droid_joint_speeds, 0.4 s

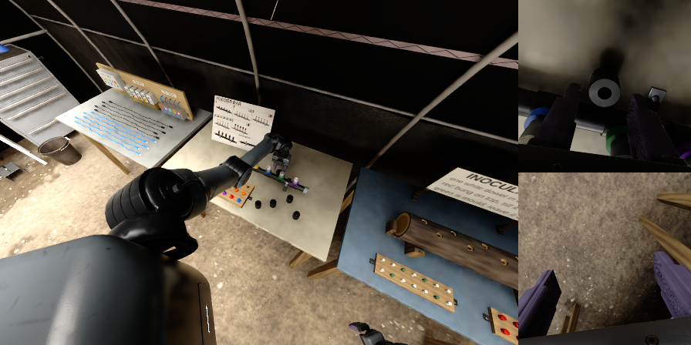R joints 7 -2 -10 92 -2 -99 12, 469 -163 925, 0 0 -100, 0 100 0, 94. L joints 30 32 27 36 -42 -74 -128, 474 622 890, 0 0 -100, 77 -63 0, 48. Torso joints 596. Base. Head 73 55. Camera 181 69 1719, 16 55 -82, 96 -29 0

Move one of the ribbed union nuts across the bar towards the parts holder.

[0.00, 0.00, 0.00, 0.00, 0.00, 0.00, 0.00, 0.00, 0.07, 0.02, -0.13, -0.21, 0.17, 0.17, -0.12, 0.49, 0.000, 0.000, 0.000, 0.000, 0.00, 0.00]
